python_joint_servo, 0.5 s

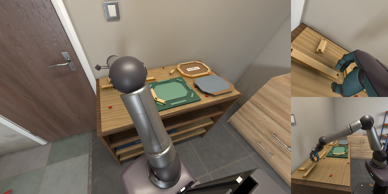R joints -10 33 -16 81 -6 33 24, 681 -31 89, 0 -1 -100, 94 -35 0, 34, tips 15 22 124, 24 71 125, 7 71 125, -10 40 66, -22 39 59. Torso joints 537. Base. Camera 12 115 603, 59 -34 -73, -49 -87 0
arm.servo_j([-0.179, 0.567, -0.281, 1.408, -0.109, 0.569, 0.415])
arm.gripper.move(0.034)
arm.move_thumb(0.015, 0.022, 0.124)
arm.move_index(0.024, 0.071, 0.125)
arm.move_middle(0.007, 0.071, 0.125)
arm.move_ring(-0.010, 0.040, 0.066)
arm.move_little(-0.022, 0.039, 0.059)
torso.move(0.537)
base.move(0.000, 0.000, 0.000)

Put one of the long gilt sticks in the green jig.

arm.servo_j([-0.168, 0.602, -0.228, 1.380, -0.092, 0.548, 0.357])
arm.gripper.move(0.033)
arm.move_little(-0.021, 0.039, 0.059)
